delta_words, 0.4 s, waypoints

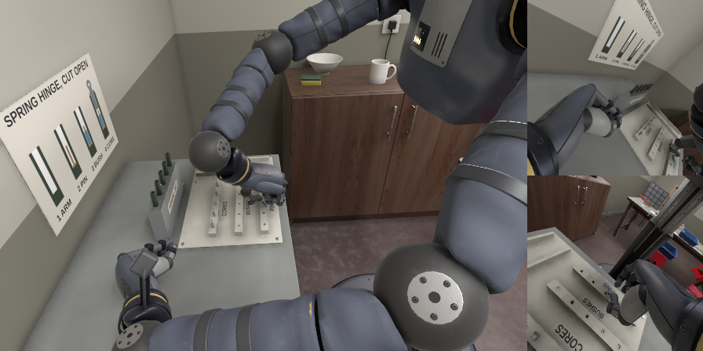R -11 473 565, -1 98 19, 95 -5 32, 5, tips 17 33 107, 18 62 108, 7 43 74, -10 40 66, -22 39 59. L -185 431 396, 31 34 89, 94 0 -33, 0, tips 13 -40 123, 21 -48 125, 4 -49 125, -12 -51 122, -28 -53 110. Base. Camera 499, -2 58 81, 100 3 0

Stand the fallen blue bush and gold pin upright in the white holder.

R down 20t500500500i500500500m500500499r500500500l500500500 L right 0t501497500i500498500m500500499r500500500l500500500 B500500500
